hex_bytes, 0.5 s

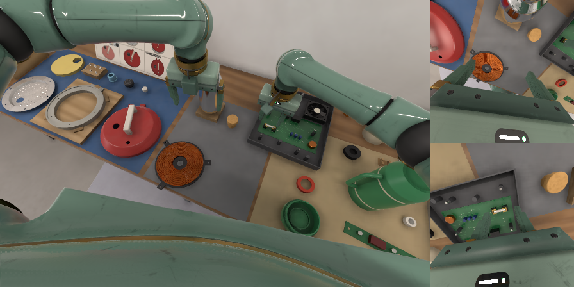R 186 506 365, -1 100 0, -90 0 44, 52. L -49 388 335, 0 100 0, 98 0 -19, 110. Base. Camera 586, 0 88 47, 100 0 0

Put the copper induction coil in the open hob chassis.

CA1B207BD8177EC843753AB46AF58A800800800000800800800
